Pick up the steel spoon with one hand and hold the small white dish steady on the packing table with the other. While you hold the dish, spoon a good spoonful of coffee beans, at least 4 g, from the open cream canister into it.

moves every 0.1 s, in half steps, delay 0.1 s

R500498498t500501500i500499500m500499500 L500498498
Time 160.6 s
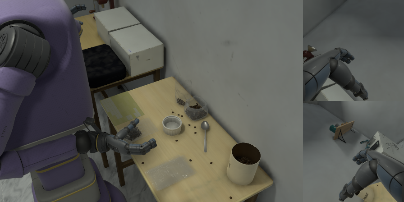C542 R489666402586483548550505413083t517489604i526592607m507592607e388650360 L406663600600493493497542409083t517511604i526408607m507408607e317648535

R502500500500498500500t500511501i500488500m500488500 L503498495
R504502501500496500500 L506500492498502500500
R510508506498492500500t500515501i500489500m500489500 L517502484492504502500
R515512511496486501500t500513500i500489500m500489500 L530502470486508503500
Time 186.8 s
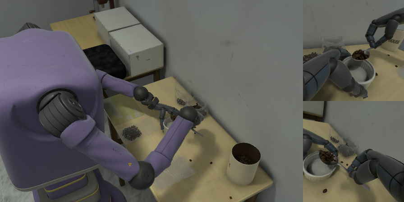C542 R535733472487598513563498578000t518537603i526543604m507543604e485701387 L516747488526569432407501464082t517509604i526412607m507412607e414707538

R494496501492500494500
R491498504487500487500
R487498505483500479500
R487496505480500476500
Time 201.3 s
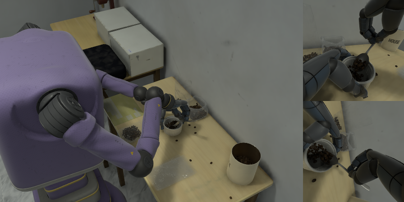C542 R528725476544582464563500577000t518537603i526543604m507543604e484704402 L516747488526569432407501464082t517509604i526412607m507412607e414707538

R483482514478500476500
R483484514478500474500
R481486515478500474500
R479490515478500476500
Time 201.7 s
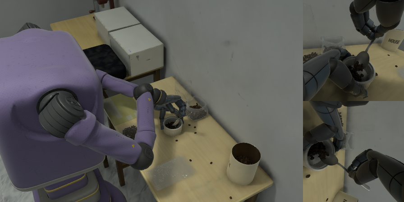C542 R525721479558565451564501577000t518537603i526543604m507543604e484703409 L516747488526569432407501464082t517509604i526412607m507412607e414707538

R481490515480500476500
R483490514480500478500
R488492509486500485500
R491492506491500490500
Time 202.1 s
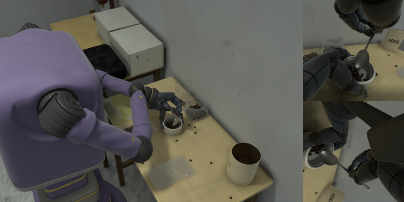C542 R522719482568545442564502577000t518537603i526543604m507543604e483702416 L516747488526569432407501464082t517509604i526412607m507412607e414707538

R495490503
R498486500
R500476498
R499466496e513486503
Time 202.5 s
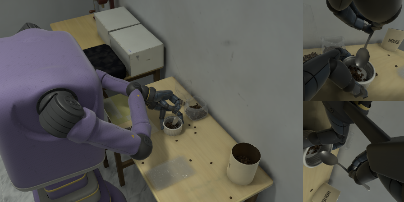C542 R521717483570539441564502577000t518537603i526543604m507543604e483702418 L516747488526569432407501464082t517509604i526412607m507412607e414707538

R503464495507504503500e513486501
R508470492515510505500
R511484487523514509500
R513498485527516510500
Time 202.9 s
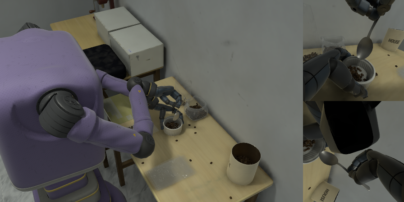C542 R522711482567544440567499575000t518537603i526543604m507543604e485700418 L516747488526569432407501464082t517509604i526412607m507412607e414707538

R515504484529518512500
R517506484531520511500
R516506482531520511500
R516504482531518511500
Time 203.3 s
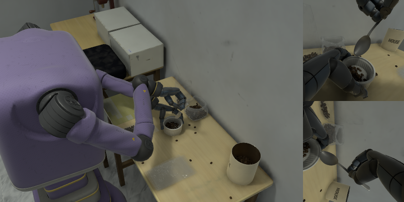C542 R525712479554563444577490563000t518537603i526543604m507543604e484702416 L516747488526569432407501464082t517509604i526412607m507412607e414707538

R516506482529518512500
R518506481529518510500
R516506482531518509500
R516506482531520511500
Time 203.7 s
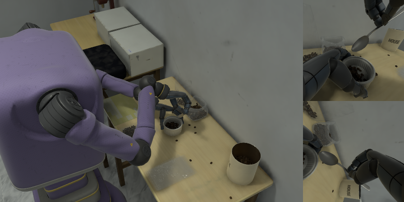C542 R529714475541579454586484549000t518537603i526543604m507543604e482704413 L516747488526569432407501464082t517509604i526412607m507412607e414707538

R516506482531520511500e495506487
R516506482529518512500
R516506482529518512500
R516508482531518511500
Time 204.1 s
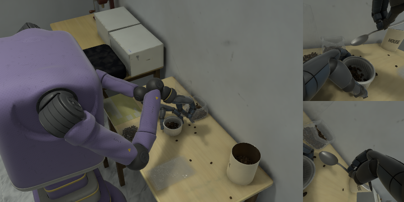C542 R533717472527591469593483531000t518537603i526543604m507543604e480706409 L516747488526569432407501464082t517509604i526412607m507412607e414707538

R521518483531518511500
R527530485529518510500
R537546489527518510500
R543558490527518510500
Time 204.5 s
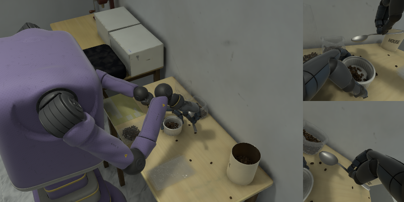C542 R538722468516598488598486514000t518537603i526543604m507543604e476709407 L516747488526569432407501464082t517509604i526412607m507412607e414707538

R545564491529516510500
R546566493527516510500
R540560497523514509500
R531548499518510506500
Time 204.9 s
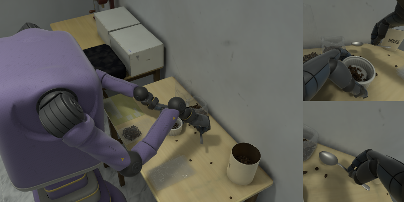C542 R548736467507599508600493498000t518537603i526543604m507543604e474711407 L516747488526569432407501464082t517509604i526412607m507412607e414707538

R519534502511506502500
R508524506506504501500 Lt503488502i500525500m500516501
R502516508e507494503 Lt499496501i500508501m500505501
R500514508e512492497 Lt499501500i500499500m500499500
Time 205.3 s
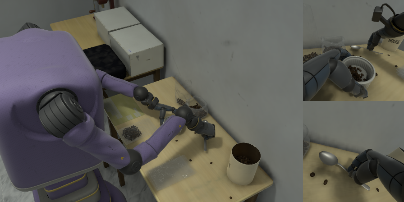C542 R553745468504598517600497492000t518537603i526543604m507543604e474711409 L516747488526569432407501464082t518509604i526411607m507411607e414707538

R499510504e512492497 Lt499503499i500497499m500497499
R499504502t503523488e510494498 Lt500504499i500496499m500496499
R498500500t502515493i500491494m500499498 Lt500511494i500484490m500487492
Rt500497500i500505500m500509501 Lt500519486i500480486m500485490
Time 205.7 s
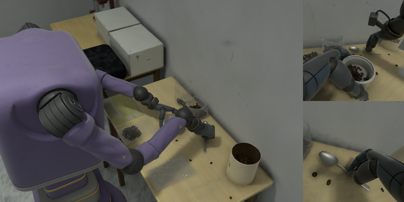C542 R553748469504598517600497492000t518537603i526543604m507543604e476710408 L516747488526569433407500464083t517513603i526407606m507407606e414707538

Rt499484503i500515502m500512502 Lt503517485i500487491
Rt499483503i500515502m500512502 Lt500506494i500496497
Rm500511502 Lt497499501
R498496500 Lt498497502
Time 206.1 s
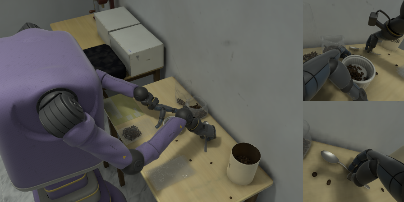C542 R553748469504598517600497492013t517526605i526555606m507555606e476710407 L516747488526569433407500464083t519531590i526392596m507392596e414707538

Rm500502500 Lt499497502
hold
hold
hold
Lt500500501
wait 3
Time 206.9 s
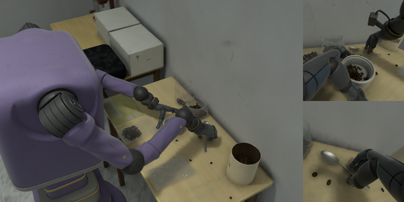C542 R553748469504598517600497492024t516521606i526560606m507560606e476710408 L516747488526569433407500464083t517527594i526392596m507392596e414707538

R498494500t500497500i500503500m500503500 L499492502
R498488499 L497488505
R498478499 L494478510
R495470497501500498500t500495500i500504500m500504500 L491470512e500490525
R488458495503500493500t500489500i500510500m500510500 L492464516e499488529
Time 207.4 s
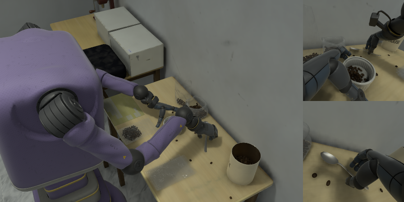C542 R553746469504598517600497492029t516518606i526563606m507563606e476709407 L516745489526569433407500464083t517527594i526392596m507392596e413707539

R484450492504500491500 L492460518
R477442489507500488500 L490460517
R474436486508500484500 L490458517
R474440486508500484500i500501500m500501500 L492454516
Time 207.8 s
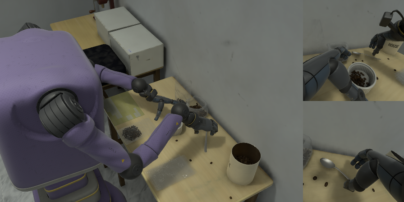C542 R550736468511597521599491492048t516508606i526572606m507572606e474711403 L514737493526569433407500464083t517527594i526392596m507392596e412705545

R477446489507500486500 L493452516
R484460492506500490500 L495450514500502500500
R488476495505500495500 L495452512
R493486497e504496493 L494464508
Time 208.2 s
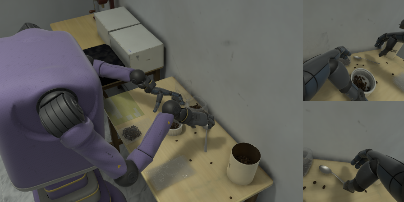C542 R546725465521594526598481491050t516507606i526573606m507573606e471713398 L513727496526569433407500464083t517527594i526392596m507392596e412703550

L495476503
hold
hold
hold
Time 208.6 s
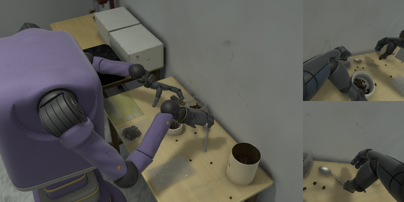C542 R545723465522594527598480491050t516507606i526573606m507573606e471713396 L513722497525569433406500465083t517527594i526392596m507392596e412701552

hold
hold
hold
hold
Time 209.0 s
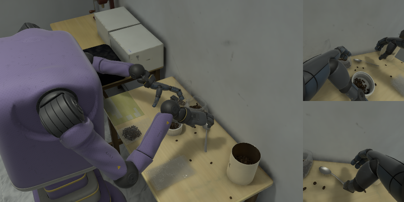C542 R545723465522594527598480491050t516507606i526573606m507573606e471713396 L513722497525569433406500465083t517527594i526392596m507392596e412701552

hold
hold
hold
hold
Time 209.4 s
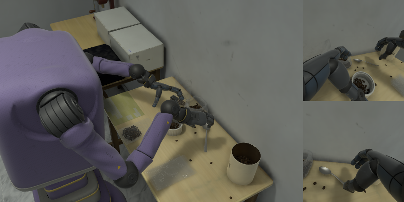C542 R545723465522594527598480491050t516507606i526573606m507573606e471713396 L513722497525569433406500465083t517527594i526392596m507392596e412701552

done
